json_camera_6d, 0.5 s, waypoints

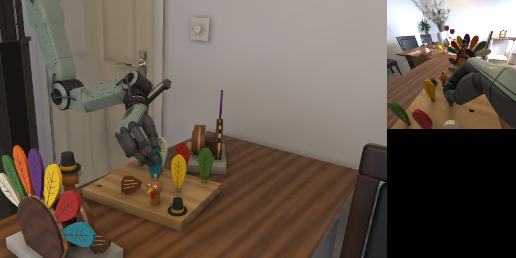R -103 73 952, 47 87 -16, -48 11 -87, 1, tips 19 44 148, 31 65 150, 8 64 149, -13 49 76. Camera 477, 4 -95 -32
{"arm": {"position": [-0.103, 0.073, 0.952], "rotation": [0.737, -0.488, -0.467, -0.482, 0.105, -0.870], "gripper": 0.001, "thumb": [0.019, 0.044, 0.148], "index": [0.031, 0.065, 0.150], "middle": [0.008, 0.064, 0.149], "ring": [-0.013, 0.049, 0.076]}}

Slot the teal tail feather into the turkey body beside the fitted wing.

{"arm": {"position": [-0.103, 0.062, 0.948], "rotation": [0.740, -0.485, -0.467, -0.481, 0.103, -0.870], "gripper": 0.000, "thumb": [0.021, 0.062, 0.142], "index": [0.029, 0.055, 0.146], "middle": [0.007, 0.055, 0.145], "ring": [-0.013, 0.049, 0.071]}}
